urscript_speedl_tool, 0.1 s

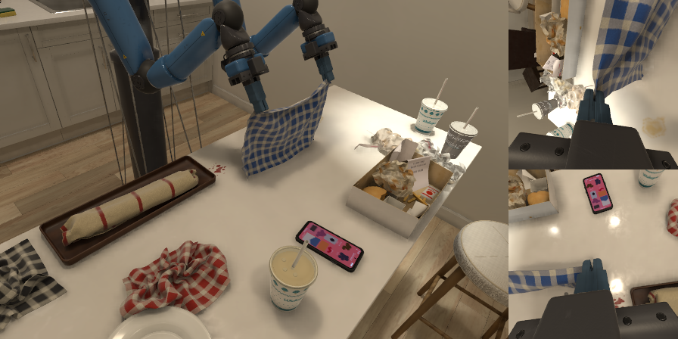R 53 395 743, 43 81 -40, -68 0 -73, 2. L 265 395 969, 43 81 -40, -60 59 54, 3. Base. Camera 1560, 6 63 78, 100 -9 0

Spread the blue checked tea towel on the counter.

speedl(in_tool([-0.098, 0.001, 0.006, 0.02, -0.10, 0.01]), a=5) # right
rq_move(245) # right
speedl(in_tool([-0.002, 0.094, 0.005, -0.08, -0.01, 0.00]), a=5) # left
rq_move(245) # left
set_base([0.000, 0.000, 0.00])
